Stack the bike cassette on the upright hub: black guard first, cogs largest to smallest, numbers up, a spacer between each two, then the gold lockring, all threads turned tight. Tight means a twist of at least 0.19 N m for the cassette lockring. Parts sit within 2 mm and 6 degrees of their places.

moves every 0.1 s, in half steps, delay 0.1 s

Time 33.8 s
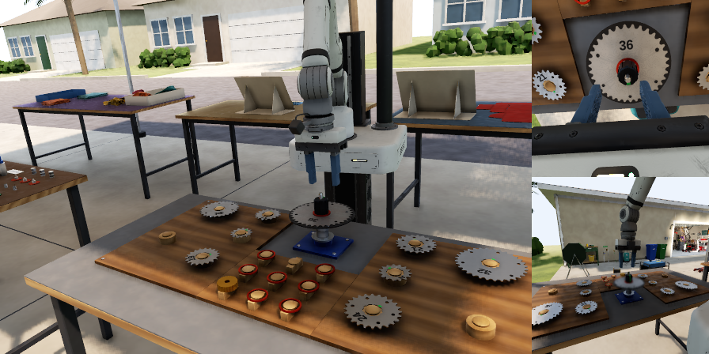C518 R529587494505600496418506556051e538461558

R609468441482502474500
R614490438481502472500
R614510438481502472500
R611526440481502472500
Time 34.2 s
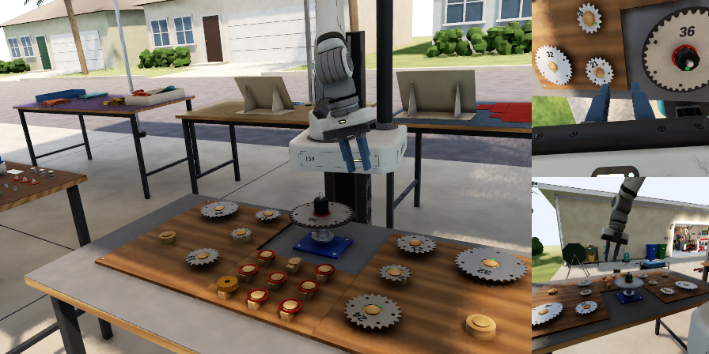C518 R550579483522596484421527556023e543460560

R609540441481502472500
R602554444481502472500
R596568450479502473500
R585582455480502474500
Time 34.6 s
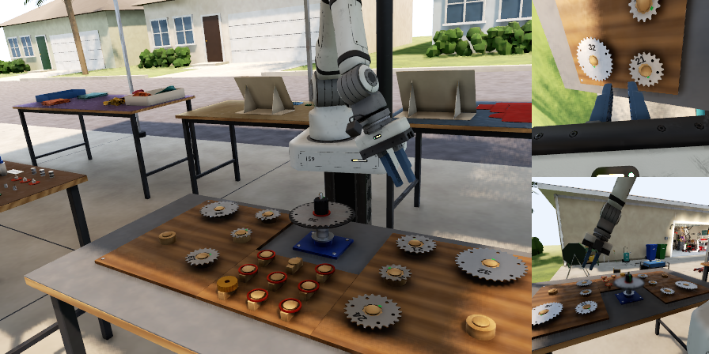C518 R572586471540587472429549551020e548466549

R573592459480502474500
R559600467482502474500
R543602475482502475500
R527592483486502482500
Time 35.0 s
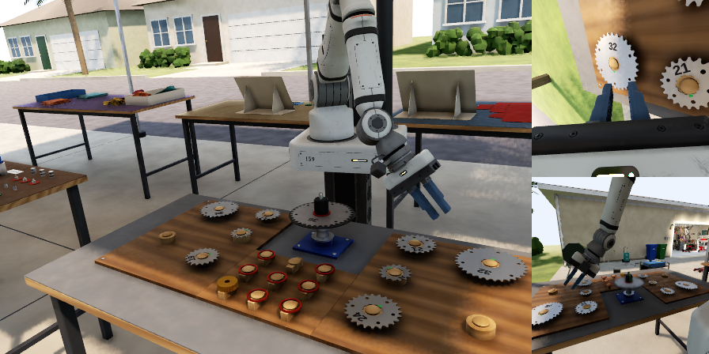C518 R587602463554574460441567544020e552479533

R516574492
R508550498
R503524501
hold
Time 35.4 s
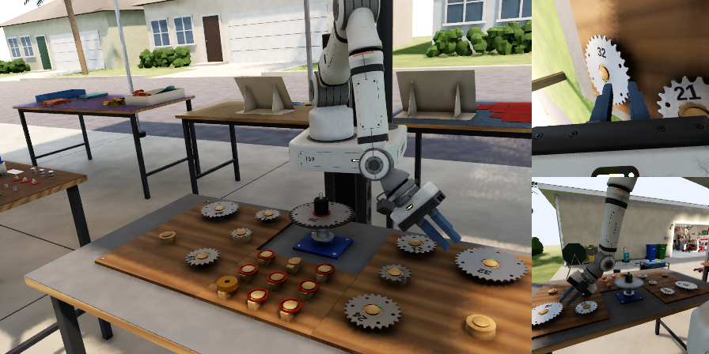C518 R591617460559567455446574541020e554493522

hold
hold
hold
R504512498
R509522495
